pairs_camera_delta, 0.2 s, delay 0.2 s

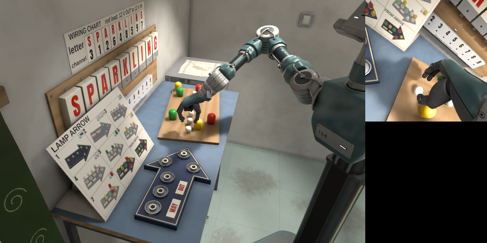R 29 -9 1212, -4 84 54, -97 -17 20, 41, tips 15 19 124, 24 75 125, 6 76 125, -10 40 66, -21 39 59. Base. Camera 758, 3 -83 -55

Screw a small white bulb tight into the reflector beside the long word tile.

position x=+1 y=-4 z=+14 rotation rx=+0.1 ry=-1.1 rz=-0.9 grip=-3 thumb thumb_x=-1 thumb_y=+1 thumb_z=+0 index index_x=+0 index_y=-1 index_z=+0 middle middle_x=+0 middle_y=-1 middle_z=+0 ring ring_x=+0 ring_y=+0 ring_z=+0 little little_x=+0 little_y=+0 little_z=+1 | base forward=+0 left=+0 turn_left=+0.0
